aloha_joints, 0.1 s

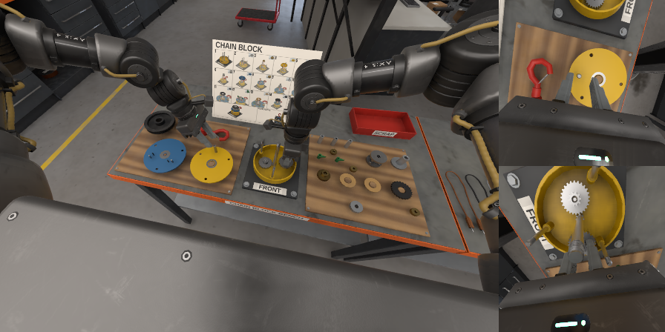R joints 99 6 -112 100 -67 6 -85, 477 -51 72, 0 0 -100, 100 -3 0, 19. L joints 107 45 -124 112 -43 13 -114, 485 228 103, -1 -41 -91, -100 3 0, 32. Torso joints 797. Base. Camera 117 14 589, 51 10 -86, 19 -98 0
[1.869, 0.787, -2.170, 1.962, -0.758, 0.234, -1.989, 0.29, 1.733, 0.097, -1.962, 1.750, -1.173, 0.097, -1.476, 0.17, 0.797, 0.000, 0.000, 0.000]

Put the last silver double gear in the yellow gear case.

[1.869, 0.788, -2.170, 1.963, -0.758, 0.234, -1.989, 0.29, 1.724, 0.081, -1.969, 1.721, -1.166, 0.089, -1.496, 0.08, 0.797, 0.000, 0.000, 0.000]
